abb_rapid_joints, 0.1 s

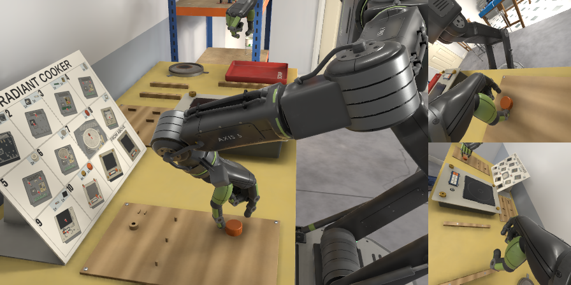R joints 100 89 -96 116 112 -62 -35, 381 -322 198, 1 1 -100, 53 85 1, 22, tips 17 21 107, 17 72 107, 7 43 74, -10 41 66, -21 39 60. L joints 80 77 -104 93 117 -88 -128, 300 405 33, -1 0 -100, 75 66 -1, 28, tips 15 -17 124, 15 -76 125, 6 -43 75, -10 -40 67, -21 -39 59. Torso joints 356. Base. Camera 230 984 506, 16 -87 -47, -98 -18 0
T_ROB_R: MoveAbsJ [100.1,88.6,-95.5,116.0,112.4,-61.8,-34.9], vmax, fine, tool0;
T_ROB_R: g_MoveTo 22.0;
T_ROB_R: Set_thumb [16.6,20.8,106.5];
T_ROB_R: Set_index [16.6,72.1,107.5];
T_ROB_R: Set_middle [6.5,43.4,74.0];
T_ROB_R: Set_ring [-10.0,40.5,66.1];
T_ROB_R: Set_little [-21.3,38.6,59.9];
T_ROB_L: MoveAbsJ [79.7,76.7,-104.0,92.9,117.5,-88.3,-128.5], vmax, fine, tool0;
T_ROB_L: g_MoveTo 27.9;
T_ROB_L: Set_thumb [15.2,-17.0,124.5];
T_ROB_L: Set_index [15.4,-76.3,125.2];
T_ROB_L: Set_middle [6.5,-43.5,74.7];
T_ROB_L: Set_ring [-9.9,-40.1,66.6];
T_ROB_L: Set_little [-20.9,-38.6,59.2];
Set_torso [356.4];
Set_base [0.0,0.0,0.0];

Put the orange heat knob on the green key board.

T_ROB_R: Set_thumb [16.1,20.9,106.5];
T_ROB_R: Set_index [16.5,72.1,107.5];
T_ROB_R: Set_middle [6.1,43.5,73.7];
T_ROB_R: Set_ring [-10.0,40.5,66.2];
T_ROB_R: Set_little [-20.6,38.8,59.1];
T_ROB_L: MoveAbsJ [78.2,76.0,-104.3,91.4,117.4,-86.9,-130.0], vmax, fine, tool0;
T_ROB_L: Set_thumb [15.3,-16.9,124.5];
T_ROB_L: Set_index [15.4,-76.5,125.2];
T_ROB_L: Set_middle [6.5,-43.5,75.0];
T_ROB_L: Set_ring [-9.9,-40.2,66.8];
T_ROB_L: Set_little [-20.6,-38.6,59.0];
Set_base [-0.1,0.0,0.0];
